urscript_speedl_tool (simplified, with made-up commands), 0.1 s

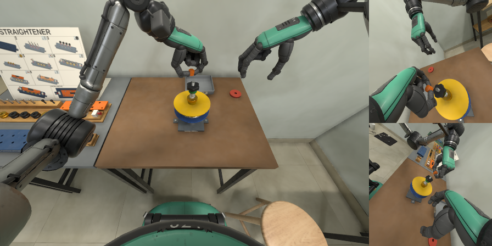R 217 217 344, 0 100 -1, -97 0 23, 62, tips 15 8 124, 24 85 126, 6 86 126, -10 40 66, -22 39 60. L 19 230 351, 6 100 2, -92 7 -39, 2, tips 18 -36 104, 18 -60 109, 6 -45 63, -10 -43 56, -22 -42 51. Base. Head 0 45. Camera 1268, 0 80 60, 100 0 0

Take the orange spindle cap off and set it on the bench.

right: speedl(in_tool([0.031, 0.083, -0.001, 0.00, 0.01, 1.09]), a=5)
right: rq_move(90)
right: set_thumb([0.000, 0.000, 0.000])
right: set_index([0.000, 0.000, 0.000])
right: set_middle([0.000, 0.000, 0.000])
right: set_ring([0.000, 0.000, 0.000])
right: set_little([0.000, 0.000, 0.000])
left: speedl(in_tool([-0.169, 0.098, 0.013, 0.00, 0.00, 0.00]), a=5)
left: rq_move(255)
left: set_thumb([-0.001, 0.035, 0.012])
left: set_index([-0.003, -0.028, 0.021])
left: set_middle([0.000, 0.000, 0.000])
left: set_ring([0.000, 0.000, 0.000])
left: set_little([0.000, 0.000, 0.000])
set_base([0.000, 0.000, 0.00])
set_head([0.00, 0.00])
